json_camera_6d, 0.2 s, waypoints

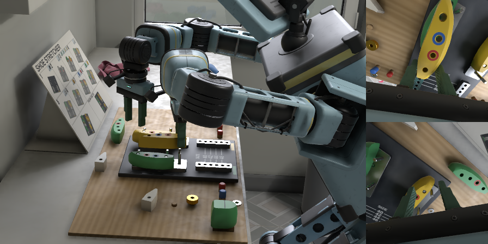R -140 -8 1655, -3 92 39, -73 -29 62, 46. L -7 46 1522, -2 92 39, -12 -39 91, 35. Base. Camera 757, 3 -92 -39
{"right": {"position": [-0.140, -0.008, 1.655], "rotation": [-0.682, 0.262, -0.683, -0.731, -0.289, 0.619], "gripper": 0.046}, "left": {"position": [-0.007, 0.046, 1.522], "rotation": [-0.993, 0.022, -0.116, -0.115, -0.387, 0.915], "gripper": 0.035}, "base": [0.000, 0.000, 0.000]}

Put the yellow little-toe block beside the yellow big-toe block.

{"right": {"position": [-0.198, -0.039, 1.790], "rotation": [0.029, 0.393, -0.919, -0.999, -0.017, -0.039], "gripper": 0.046}, "left": {"position": [-0.028, -0.016, 1.677], "rotation": [-0.993, 0.013, -0.119, -0.115, -0.395, 0.912], "gripper": 0.029}, "base": [0.000, 0.000, 0.000]}
